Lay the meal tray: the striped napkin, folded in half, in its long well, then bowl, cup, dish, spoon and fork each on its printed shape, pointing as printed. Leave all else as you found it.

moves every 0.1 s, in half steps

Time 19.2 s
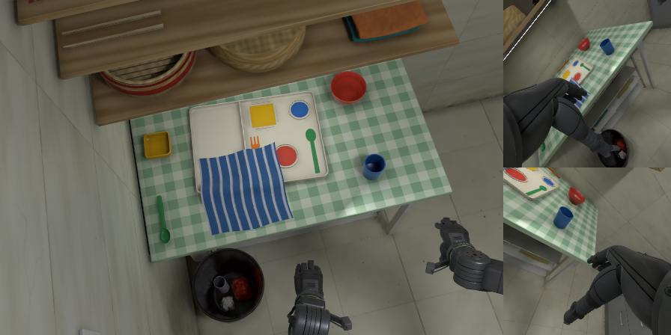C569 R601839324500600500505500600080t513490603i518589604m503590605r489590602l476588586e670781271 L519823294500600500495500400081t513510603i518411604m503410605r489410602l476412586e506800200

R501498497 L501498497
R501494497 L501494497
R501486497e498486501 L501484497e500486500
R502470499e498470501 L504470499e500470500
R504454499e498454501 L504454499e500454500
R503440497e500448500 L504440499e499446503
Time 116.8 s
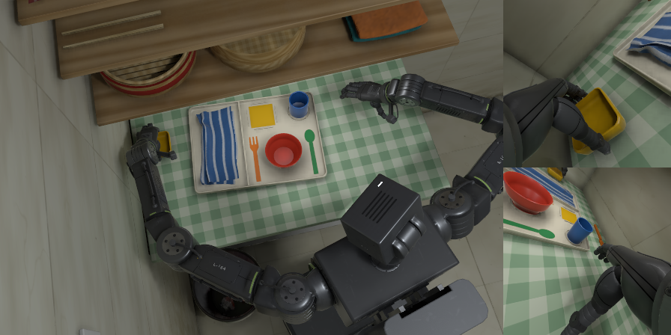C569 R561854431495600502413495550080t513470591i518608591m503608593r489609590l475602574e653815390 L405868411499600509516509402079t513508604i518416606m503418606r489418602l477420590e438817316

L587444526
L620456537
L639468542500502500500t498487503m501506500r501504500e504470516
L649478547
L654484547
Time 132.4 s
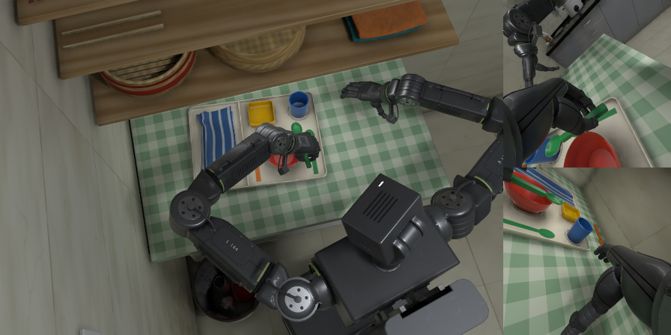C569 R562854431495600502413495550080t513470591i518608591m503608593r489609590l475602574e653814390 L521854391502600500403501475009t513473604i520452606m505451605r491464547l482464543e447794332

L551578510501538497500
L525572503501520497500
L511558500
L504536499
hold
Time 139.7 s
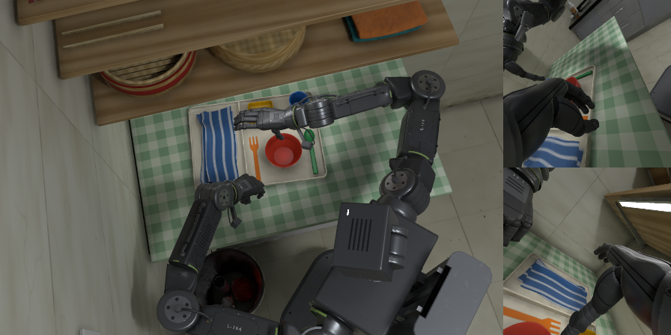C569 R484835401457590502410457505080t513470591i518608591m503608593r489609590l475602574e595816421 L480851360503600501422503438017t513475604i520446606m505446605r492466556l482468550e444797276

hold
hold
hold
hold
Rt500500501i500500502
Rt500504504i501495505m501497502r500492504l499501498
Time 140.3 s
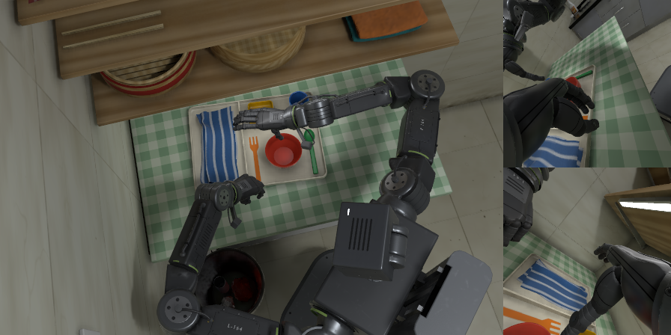C569 R484835402456590502410456505080t513470591i518608591m503608593r489609590l475602574e595816421 L480851360503600501422503438017t513475604i520446606m505446605r492466556l482468550e444797276

Rt501510508i502491508m501492507r500464508l501484511
Rt501515510i502484510m502485510r501433488l504450512
Rt500515509i501489507m501484510r502437469l507434489
Ri500490505r503463460l505451467
Ri500495503l503479466
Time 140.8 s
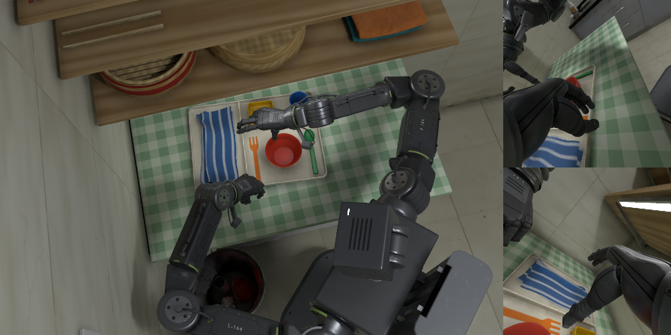C569 R484835402456590502410456505080t513487603i520593603m505591604r491536567l481536569e596816421 L480851360503600501422503438017t513475604i520446606m505446605r492466556l482468550e444797276

hold
Rr500500496l501500496
R499502509t500506501i500490501m500494500l501500497
R498510529500502500500t500511501i500485501m500489500
R497522559500514496500t500512501i500486500m500488500
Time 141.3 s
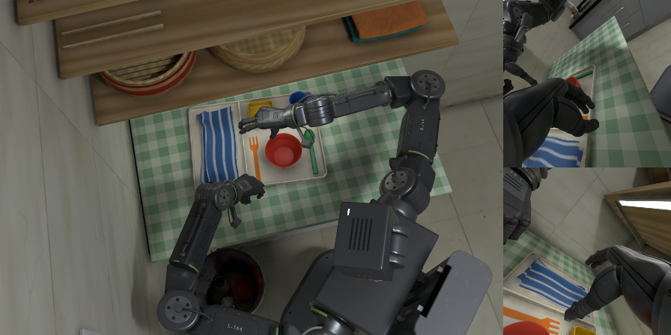C569 R484835403456590502410456506075t513495604i520580605m505584605r491534555l482533551e596816421 L480851360503600501422503438017t513475604i520446606m505446605r492466556l482468550e444797276

R494534588498532490500t500513500i500488500m500488500
R492542611498550484500t500513500i500487500m500488500
R489544620496564480500t500513500i500487500m500488500
R489544620494572479500t500513500i500489500m500488500
R490542618492578479500t500511500i500495500m500489500
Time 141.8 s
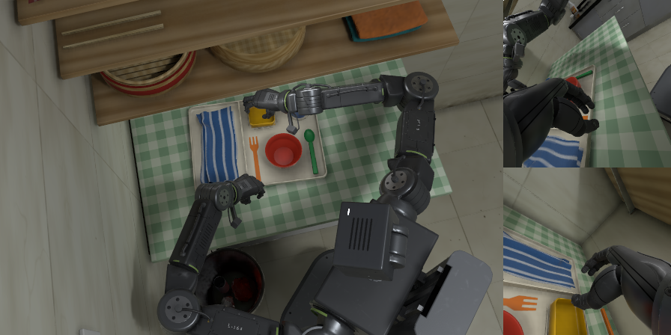C569 R483844425469594512413467536036t513514605i520561605m505565605r491534555l482533550e591820421 L480851360503600501422503438017t513475604i520446606m505446605r492466556l482468550e444797276

R490542613490578480500t500503500i500497500m500495500
R490540611488580481500t500503500m500496500
R490540611486580482500i500498500e408524500
R489542614483580483500t501508498i500495499m500496498r500500499l500500499e406504500
R489542616482578486500t500502500i500499500m500499500r501500500l501500500e406482500
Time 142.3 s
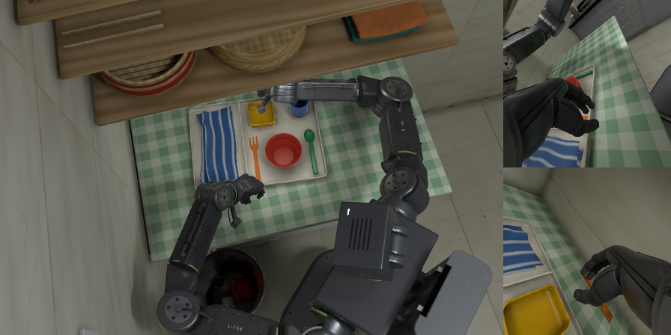C569 R482853449490599512442484580023t513521604i520556605m505557605r491534555l482533550e575826422 L480851360502600501422503438017t513475604i520446606m505446605r492466556l482468550e444797276

R489542620482574488500i500501500e400468498
R491540615486564491500t499497501r500500501l500500501e405464494
R494536605489552494500e409476488
R495530588495536498500e426486486
R498526565e443500486
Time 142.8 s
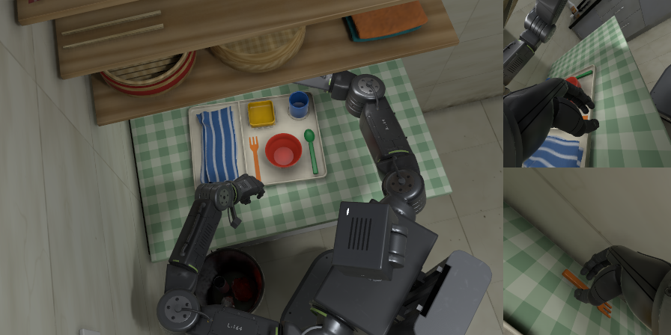C569 R480863472500600502480498598024t512521605i520557605m505557605r492534556l482533550e557821421 L480851360502600501422503438017t513475604i520446606m505446605r492466556l482468550e444797276

R498518539e464502490
R501510519
hold
hold
hold
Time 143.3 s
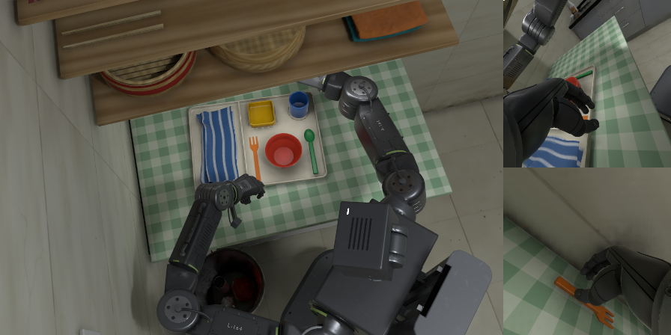C569 R480865478500600503484497599024t512521605i520557605m505557605r492534556l482533551e554821420 L480851360503600501422503438017t513475604i520446606m505446605r492466556l482468550e444797276

hold
hold
R502506495
R503516492
R505526490
R503528492
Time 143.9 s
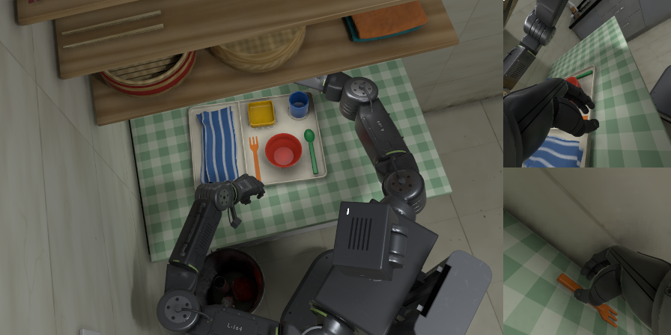C569 R480868477500600503483497599024t512521605i520557605m505557605r492534556l482533551e554822420 L480851360503600501422503438017t513475604i520446606m505446605r492466556l482468550e444797276

R502526495
R502520495
R502512495
hold
R501500497
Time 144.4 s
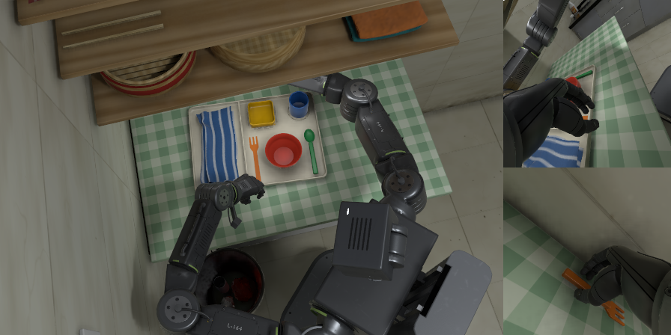C569 R481872477500600503484497599024t512521605i520557605m505557605r492534556l482533551e554824420 L480851360503600501422503438017t513475604i520446606m505446605r492466556l482468550e444797276

hold
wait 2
Rt500506500i500496500m500495500
hold
Rt500506500i500496500m500495500
Rt500505500i500496500m500495500
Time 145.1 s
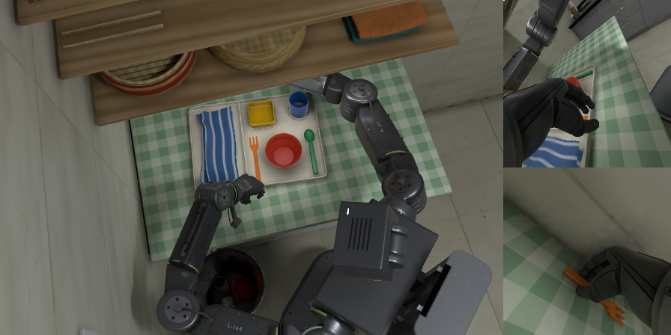C569 R481872477500600503484497599013t512527605i520553605m505552605r492534556l482533551e554824420 L480851360503600501422503438017t513475604i520446606m505446605r492466556l482468550e444797276

Rt500505500i500496500m500495500
Rt500503500i500496500m500497500
Ri500499500
Rt501507498i500498499m500496498r500500499l501500499
Rt501512496i499496498m500494497r500500497l501500498
Rt501514495i499495498m500493497
Rl501500498
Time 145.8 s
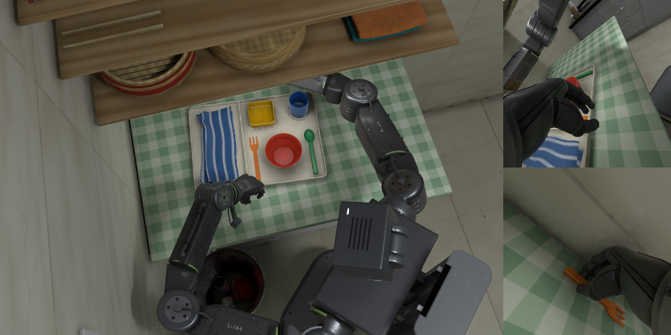C569 R481872477500600503484497599009t513529605i520551605m505550606r492534553l482533549e554824420 L480851360503600501422503438017t513475604i520446606m505446605r492466556l482468550e444797276

Ri499494499m500493497r500500498l500500498
R500486494r500500498
R502466489i499494498r500500498l500500498
R501448465500490500500
R505440429500474500500r500500498l500501498
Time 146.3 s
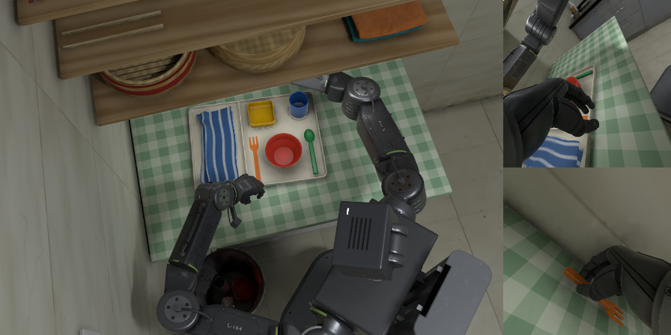C569 R480867474499600503481497598009t513529605i520551605m506550606r492534551l482533546e556823420 L480851360503600501422503438017t513475604i520446606m505446605r492466556l482468550e444797276

R505444391500456500500
R507452364500440500500
R507462351497428499500r500501498l500501498e573486512
R506472350497422499500e566484509
R507480351497420499500
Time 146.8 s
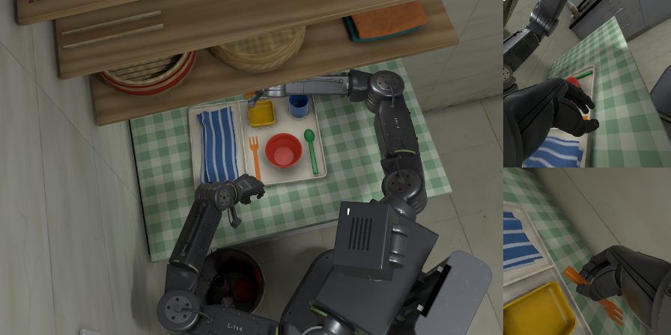C569 R481859447498600503441496580008t513529605i520551605m506550606r492534548l482535543e571820423 L480851360503600501422503438017t513475604i520446606m505446605r492466556l482468550e444797276

R506482356497418499500
R507482358497418499500m499492497r500501499
R506482360497418499500
R504484357497418499500
R505486354497418499500
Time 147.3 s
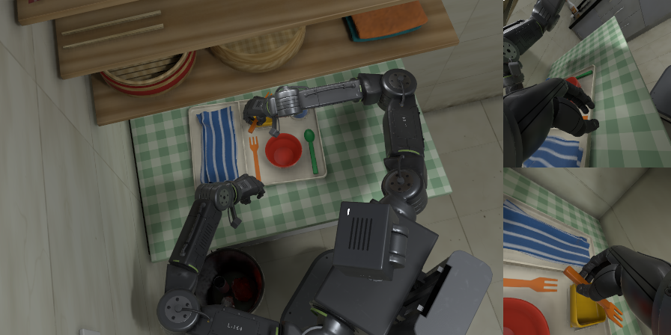C569 R482855418497600502407497535008t513529605i520551605m505550606r492535547l482535543e579818423 L480851360503600501422503438017t513475604i520446606m505446605r492466556l482468550e444797276

R506494350497420499500
R507506351498426501500
R506524367498438501500e478514498
R504544395498454501500e477520496
R502554428498470501500e481524495
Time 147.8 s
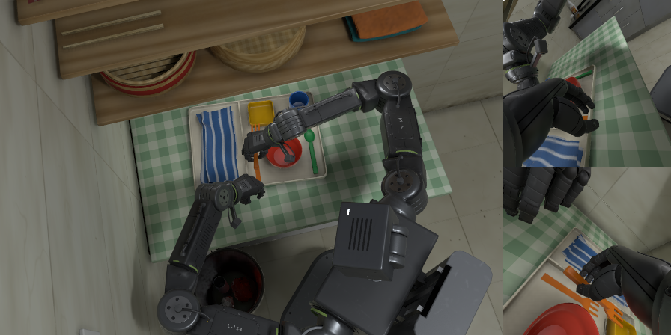C569 R482859392497600500400497491008t513529605i520551605m505550606r492535547l482535543e576820423 L480851360503600501422503438017t513475604i520446606m505446605r492466556l482468550e444797276

R503554458e490522495
R503542480
hold
R500510496
hold
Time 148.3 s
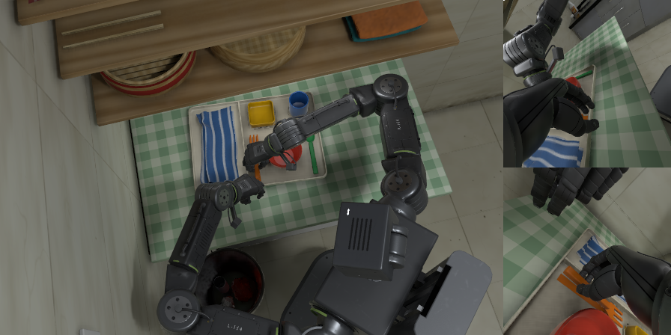C569 R482866389497600499401497487008t513529605i520551605m505550606r492535547l482535543e575823423 L480851360503600501422503438017t513475604i520446606m505446605r492466556l482468550e444797276

hold
hold
R502504499500498500500
R504510500500496500500
R505516502500494500500
R504520500502494499500
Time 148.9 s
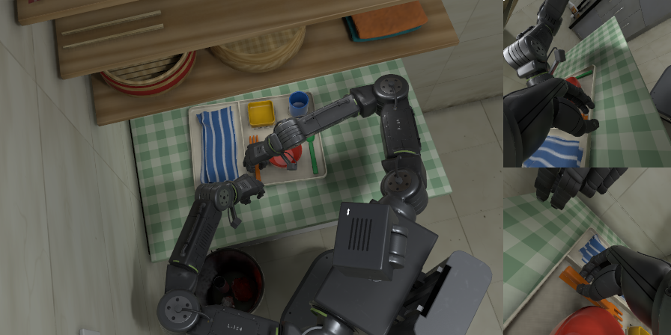C569 R483868389497600499401497485008t513529605i520551605m505550606r492535547l482535543e576824423 L480851360503600501422503438017t513475604i520446606m505446605r492466556l482468550e444797276

R504518499
R502514499
hold
hold
R501500497
hold
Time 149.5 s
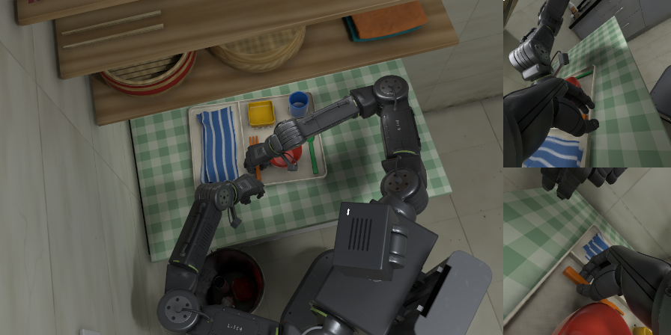C569 R483871389497600500401497483008t513529605i520551605m505550606r492535547l482535543e576824422 L480851360503600501422503438017t513475604i520446606m505446605r492466556l482468550e444797276

hold
Rt500506498i500497499m500496498
R501500497t500501500i500499500m500499500
Rt500499500i500501500m500501500
Rt500499500i500502500m500502500
Rt500499500i500503500m500503500
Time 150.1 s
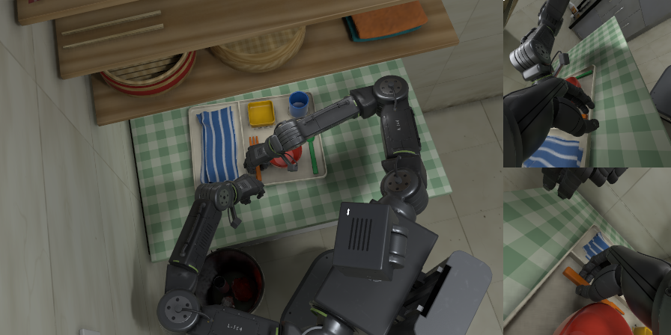C569 R483871389497600500401497484012t513527605i520552605m505551606r492535547l482535543e576825422 L480851360503600501422503438017t513475604i520446606m505446605r492466556l482468550e444797276

R501496497t500498500i500503500m500503500
R501472497499500503500
R509444496498500507500i500499500
R531414490496500519500i500499500m500501500r500500501l500500501
R555400481495500526500m500501499r500498503l500499503
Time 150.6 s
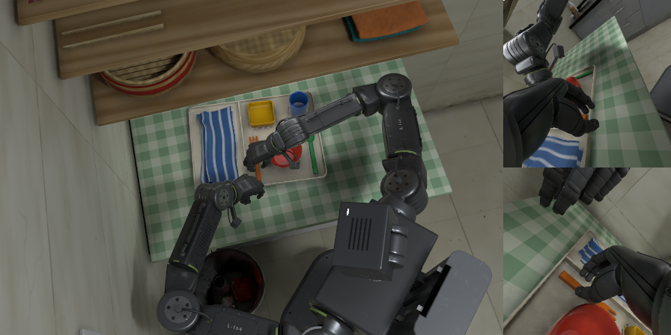C569 R484864389493600499402493484016t513525605i520554605m505554606r492535547l482535543e579822423 L480851360503600501422503438017t513475604i520446606m505446605r492466556l482468550e444797276

R573404474495500530500m500500499r500499505l500499502
R579418471493498526500l501499504
R569440473495498519500i500501500r500500502l500500503
R554458479r500500502
R533476485498500505500
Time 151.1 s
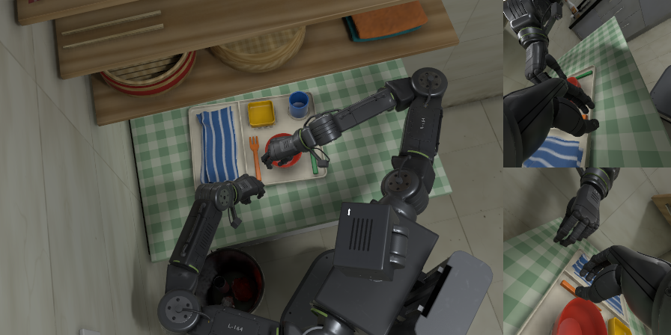C569 R497848384476597496404476484016t513525605i520554605m505554605r492534552l482534548e598813421 L480851360503600501422503438017t513475604i520446606m505446605r492466556l482468550e444797276

Rr500500502l500500501
Rr500500502l501499502
hold
R501498497
hold
B496500500
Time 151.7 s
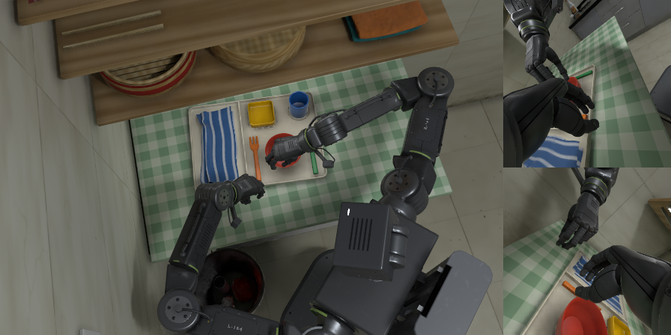C569 R499847383476597495404475484017t513525605i520554605m505554605r492534555l482533550e600811420 L480851360503600501422503438017t513475604i520446606m505446605r492466556l482468550e444797276

B484500500
B469500500
B455500500
B448500500
B448500500
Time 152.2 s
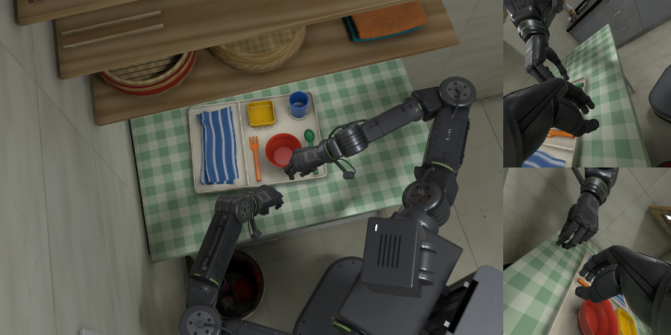C569 R515846374475597496404475484017t513525605i520554605m505554605r492534555l482533550e616811410 L496851351502600501422503438017t513475604i520446606m505446605r492466556l482468550e459796266

B455500500
B467500500
B483500500
hold
hold
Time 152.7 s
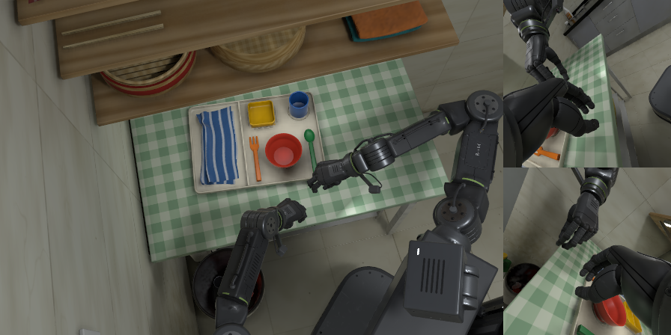C569 R527846366475597496404475484017t513525605i520554605m505554605r492534555l482533550e628812403 L508851343502600501422503438017t513475604i520446606m505446605r492466556l482468550e472797259

hold
hold
hold
hold
hold
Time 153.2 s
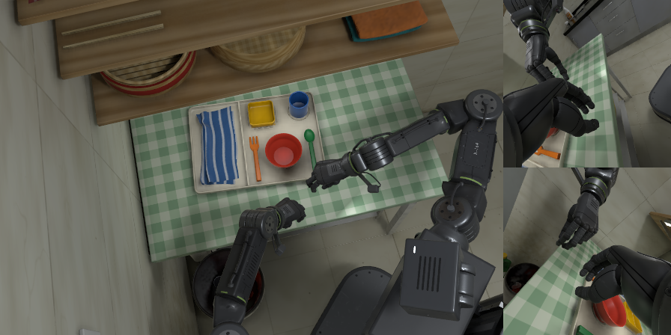C569 R527846366476597495404475484017t513525605i520554605m505554605r492534555l482533550e628811403 L508851343502600501422503438017t513475604i520446606m505446605r492466556l482468550e472797259

hold
hold
hold
hold
hold
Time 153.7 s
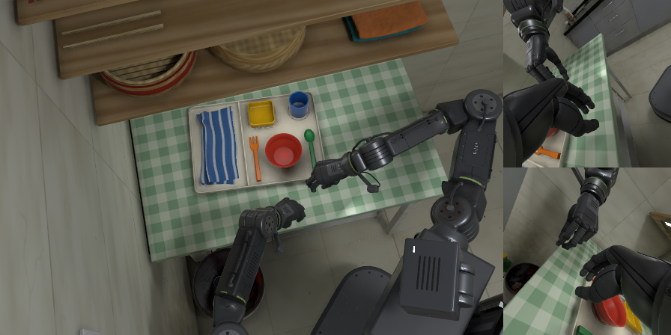C569 R527847366476597495404475484017t513525605i520554605m505554605r492534555l482533550e628811403 L508851343503600501422503438017t513475604i520446606m505446605r492466556l482468550e472797259

hold
hold
hold
hold
hold
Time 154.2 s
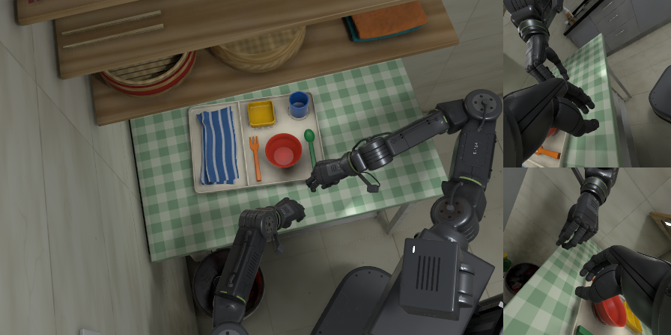C569 R527847366476597495404475484017t513525605i520554605m505554605r492534555l482533550e628811403 L508851343503600501422503438017t513475604i520446606m505446605r492466556l482468550e472797259

done
